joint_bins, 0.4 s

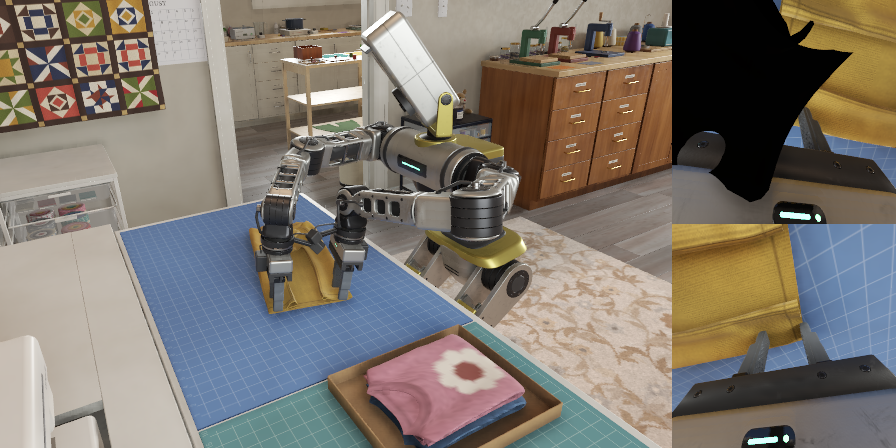R joints 97 -13 -103 45 99 -83 -108, 530 85 780, 10 -3 -99, 26 97 0, 44. L joints 105 41 -106 122 87 -75 66, 391 120 781, 17 -4 -98, -25 -97 0, 44. Torso joints 227. Base. Camera 865 993 1395, -43 -80 -42, -87 49 -3

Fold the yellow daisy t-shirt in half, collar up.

129 133 128 136 127 129 131 70 128 124 129 127 129 127 130 70 128 128 128 128
